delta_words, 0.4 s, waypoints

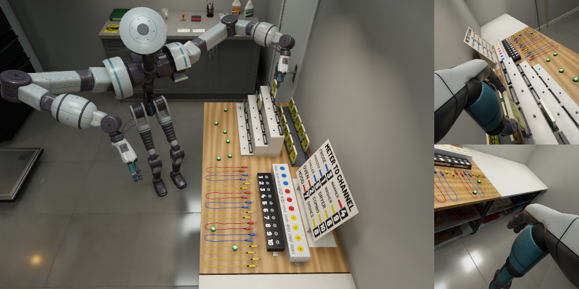R -409 1096 853, 0 100 0, 50 0 -86, 119, tips 21 -14 152, 30 130 154, 6 130 155. L 407 1016 1515, -13 99 -2, -4 1 100, 45, tips 21 -14 153, 21 -102 154, 9 -56 78. Base. Camera 2194, 1 73 68, 100 -1 0

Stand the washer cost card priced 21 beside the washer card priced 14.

R right 0 tipaway 0 L left 60 down 4 near 76 cw 1 close 15t501481498i502519498m500500500 B500500500
